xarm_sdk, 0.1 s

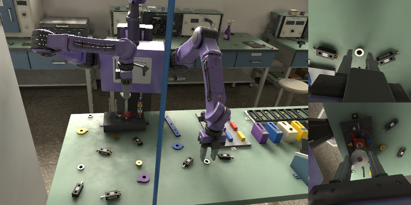R 300 -17 180, 0 0 -100, 99 13 0, 43. L 550 337 34, 0 0 -100, 15 -99 0, 36. Base. Camera 1261 72 698, -86 4 -51, 1 100 5
right.set_servo_cartesian([299.7, -16.6, 179.5, -179.9, 0.2, 97.7])
right.set_gripper_position(387)
left.set_servo_cartesian([550.0, 336.6, 34.4, 179.9, 0.1, 8.8])
left.set_gripper_position(325)
base.move(0.0, 0.0, 0.0)

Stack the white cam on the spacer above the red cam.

right.set_servo_cartesian([299.8, -16.4, 178.4, -179.9, 0.2, 97.7])
right.set_gripper_position(298)
left.set_servo_cartesian([550.1, 336.7, 33.1, 179.9, 0.1, 8.8])
base.move(0.1, 0.0, 0.0)
